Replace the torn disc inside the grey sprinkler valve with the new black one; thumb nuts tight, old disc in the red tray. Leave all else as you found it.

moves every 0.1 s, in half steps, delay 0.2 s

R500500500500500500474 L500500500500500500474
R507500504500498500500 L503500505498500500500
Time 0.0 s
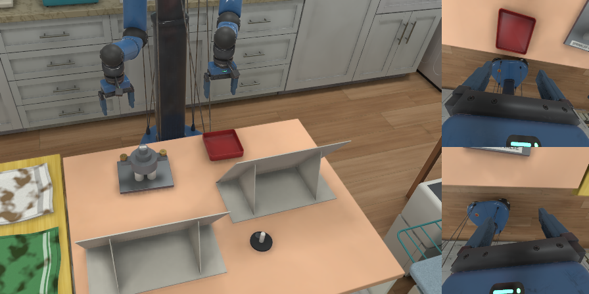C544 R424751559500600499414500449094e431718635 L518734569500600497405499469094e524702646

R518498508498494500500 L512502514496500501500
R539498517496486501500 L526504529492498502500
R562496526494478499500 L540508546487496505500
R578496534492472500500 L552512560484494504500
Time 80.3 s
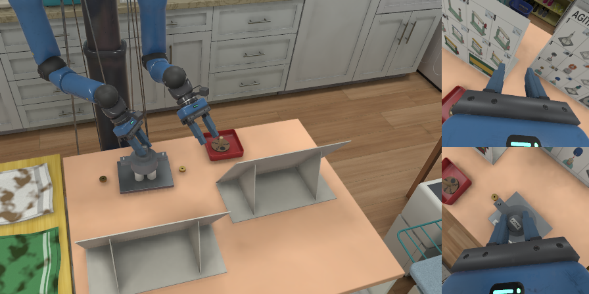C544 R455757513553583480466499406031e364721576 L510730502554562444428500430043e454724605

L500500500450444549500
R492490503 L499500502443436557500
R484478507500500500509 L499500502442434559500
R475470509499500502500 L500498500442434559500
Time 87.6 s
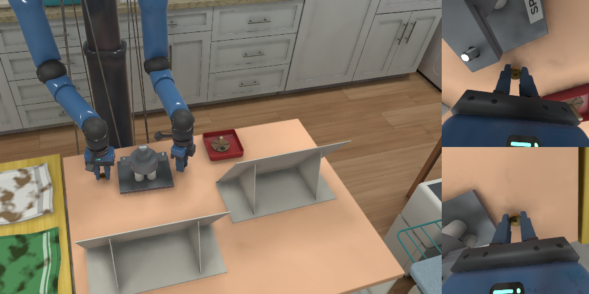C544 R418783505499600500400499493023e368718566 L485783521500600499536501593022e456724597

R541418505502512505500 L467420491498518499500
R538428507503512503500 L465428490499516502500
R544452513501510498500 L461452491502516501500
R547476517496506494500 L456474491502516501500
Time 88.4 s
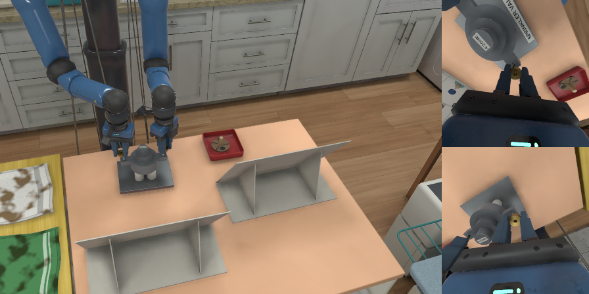C544 R435760510499600500400499507023e378714563 L470761518500600500557500582022e456724594

hold
hold
R500502500 L499504502
R500508500 L499508502
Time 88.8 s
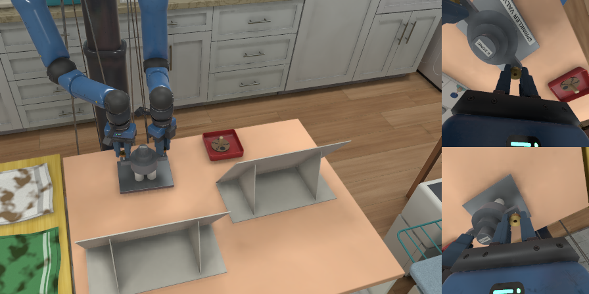C544 R436761510500600500400500507023e378714563 L469761518500600500557500582022e456724594

R500510500 L500510500
R500512500 L500510500
R500510500 L500510500
R500508500 L500510500
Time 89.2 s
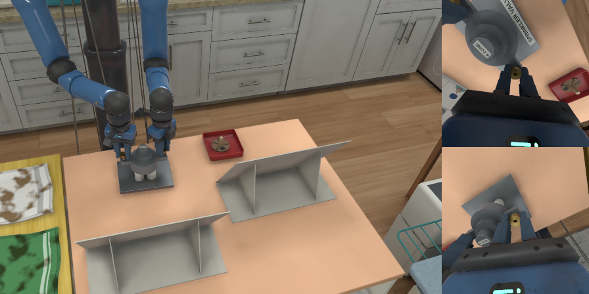C544 R436763510500600500400500507023e377714563 L469763518500600500557500582022e456724594

hold
hold
R500504500500546500500 L500504500500546500500
R500504500500592500500 L500504500500592500500
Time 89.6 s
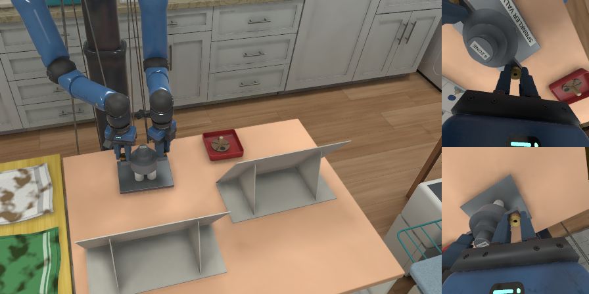C544 R436764510500600500400500507023e377714563 L469764518500600500557500582022e456724594

R502504501500608500500 L500504500500608500500
R502504501500610500500 L500504500500610500500
R502504501500610500500 L500504500500610500500
R502504501500610500500 L500504500500610500500
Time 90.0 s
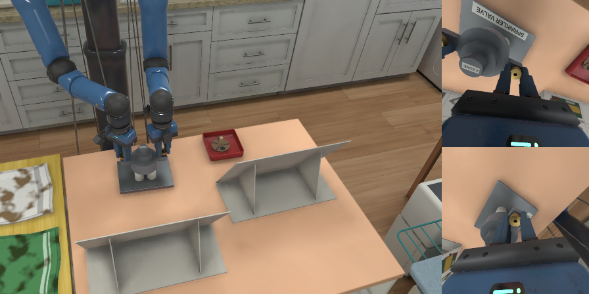C544 R436764510500600500426500567023e378714563 L469764518500600500595500530022e456724595

R502504501500610500500 L500504500500610500500
R502504501500610500500 L500504500500610500500
R502504501500610500500 L500504500500610500500
R502504501500610500500 L500504500500610500500
